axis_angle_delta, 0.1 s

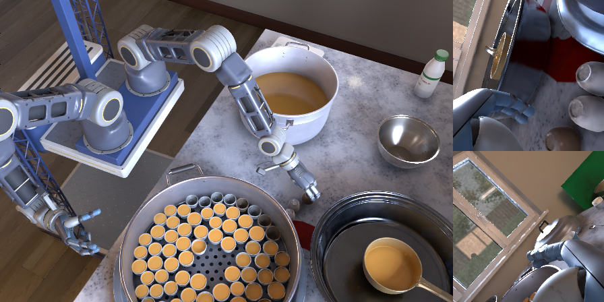R 397 -475 994, 88 45 15, 46 -89 -2, 81, tips 13 -11 103, 20 89 104, 5 90 105, -9 34 56. L 856 -43 813, 27 21 -94, -86 49 -14, 61, tips 13 -3 105, 20 -75 105, 5 -77 105, -9 -34 56. Camera 894 -790 1973, -23 55 -80, 93 38 -1

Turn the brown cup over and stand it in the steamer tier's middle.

right position: 0.0 0.0 0.0; rotation: -0.27 -0.81 0.52 0.1; thumb: 0.0 0.0 0.0; index: 0.0 0.0 0.0; middle: 0.0 0.0 0.0; ring: 0.0 0.0 0.0
left position: 0.8 0.6 -2.7; rotation: -0.46 -0.64 -0.61 0.1; gripper: 4.7; thumb: 0.0 -0.5 0.0; index: 0.0 0.3 0.0; middle: 0.0 0.3 0.0; ring: 0.0 0.0 -0.2
